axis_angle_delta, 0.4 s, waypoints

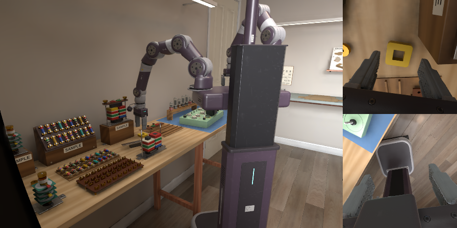R 335 -101 303, 0 0 -100, 0 -100 0, 94. L 306 499 69, 1 0 -100, 85 52 1, 64. Base. Camera -1015 508 498, 95 -15 -26, -15 -99 0

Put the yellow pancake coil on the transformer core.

right position: 0.0 0.0 0.0
left position: 0.0 0.0 -5.2
base: 0.0 0.0 0.0
